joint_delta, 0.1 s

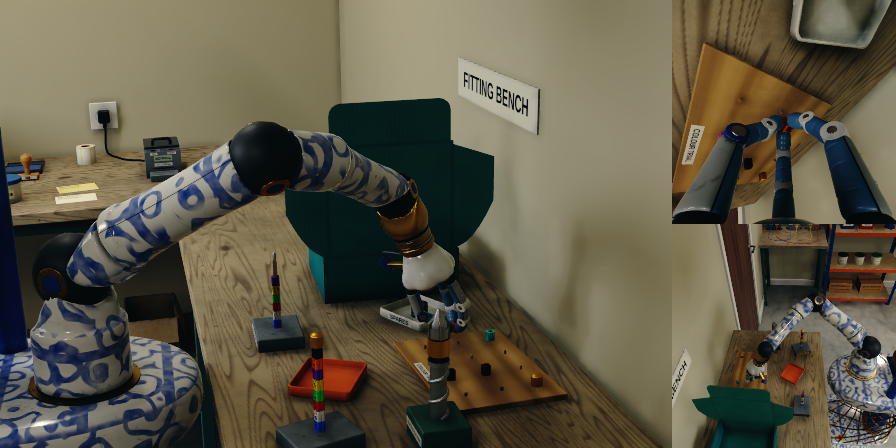R joints -150 -56 -117 95 -76 49 55, 648 93 900, 39 3 -92, 92 7 39, 9, tips 0 -9 147, 12 6 147, -13 7 148. Torso joints 519. Base. Camera 179 -1391 1554, 18 94 -30, 98 -19 -3

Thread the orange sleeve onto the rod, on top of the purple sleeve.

R521547541522541529499491t500502499i496499499m504499498
